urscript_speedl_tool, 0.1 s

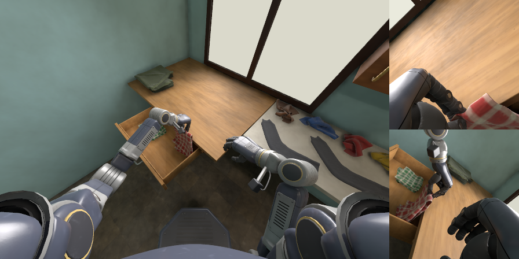R 149 485 253, -19 94 28, -54 -34 77, 31, tips 15 24 124, 21 70 125, 4 70 125, -13 70 121, -28 72 109. L -51 605 467, 4 100 4, -71 6 -71, 0, tips 15 -33 124, 24 -48 125, 7 -47 125, -10 -43 56, -22 -42 51. Base. Head 0 52. Camera 1408, 0 79 62, 100 0 0

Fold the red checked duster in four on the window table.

speedl(in_tool([0.010, 0.001, -0.003, 0.00, 0.00, 0.00]), a=5) # right
rq_move(170) # right
set_thumb([0.000, 0.000, 0.000]) # right
set_index([0.000, 0.000, 0.000]) # right
set_middle([0.000, 0.000, 0.000]) # right
set_ring([0.000, 0.000, 0.000]) # right
set_little([0.000, 0.000, 0.000]) # right
speedl(in_tool([-0.002, 0.011, -0.005, 0.00, 0.00, 0.00]), a=5) # left
rq_move(255) # left
set_thumb([0.000, 0.000, 0.000]) # left
set_index([0.000, 0.000, 0.000]) # left
set_middle([0.000, 0.000, 0.000]) # left
set_ring([0.000, 0.000, 0.000]) # left
set_little([0.000, 0.000, 0.000]) # left
set_base([0.027, -0.027, 0.00])
set_head([0.00, 0.00])
